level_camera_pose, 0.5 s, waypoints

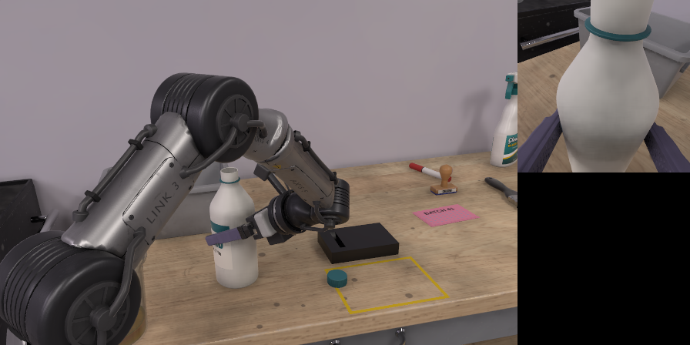R -71 388 714, -68 47 56, 64 0 77, 77. Camera 487, -2 36 93, 100 5 0
R482597428432547556564500577077

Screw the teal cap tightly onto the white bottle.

R482591428432547556564500577080
